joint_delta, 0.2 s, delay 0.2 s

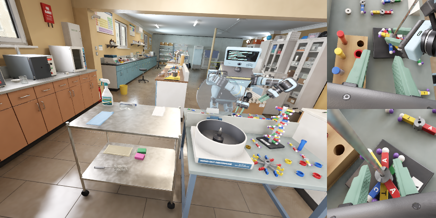R joints 125 1 -112 101 -119 101 141, 502 -35 80, 53 -43 -73, -63 -78 0, 36. L joints 129 36 -92 80 -48 72 -60, 572 91 252, -13 -66 -74, -98 18 1, 36. Torso joints 349. Base. Camera 1831 -689 618, -91 -7 -40, -11 99 6

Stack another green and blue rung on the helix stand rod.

R568495529552568498503500 L505500501501501502503500 T496
